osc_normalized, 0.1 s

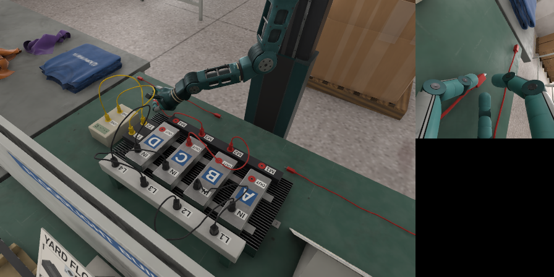R 280 -387 39, -21 -81 -55, -91 -4 42, 24, tips 0 -20 153, 18 10 152, -17 10 152. Base. Camera 902 279 769, -57 -36 -74, -56 83 3

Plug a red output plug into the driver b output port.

[-0.011, -0.029, -0.041, 0.000, 0.000, 0.000, 0.68, 0.000, 0.000, 0.000, 0.000, 0.000, 0.000, 0.000, 0.000, 0.000, 0.000, 0.000, 0.000]
